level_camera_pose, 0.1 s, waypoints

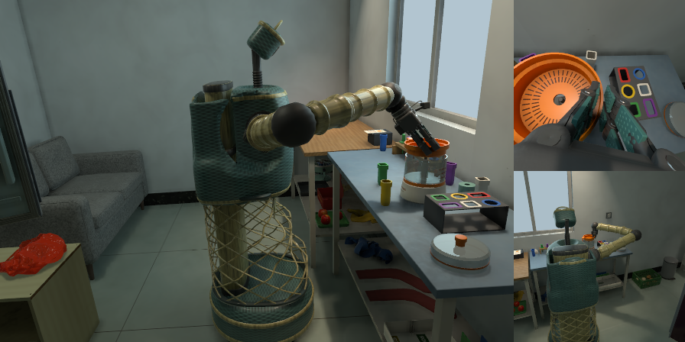R 576 330 1175, 60 78 -19, -35 4 -94, 11. Base. Camera 547, -2 31 95, 100 6 0
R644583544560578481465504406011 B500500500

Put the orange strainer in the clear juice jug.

R645589544559578483465506406000
